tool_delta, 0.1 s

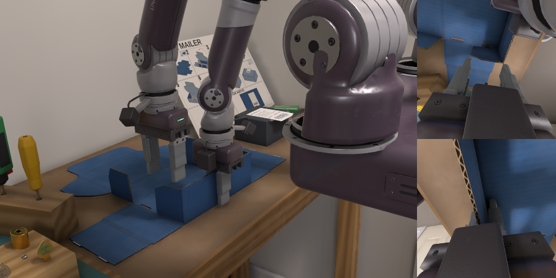R 1 436 828, -1 100 1, -77 -1 63, 13. L -98 339 762, 0 100 0, 78 0 -63, 55. Base. Camera 1300, -2 35 94, 100 5 0

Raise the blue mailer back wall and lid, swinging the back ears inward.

R500500510501500500500 L500462497500500500525 B500500500
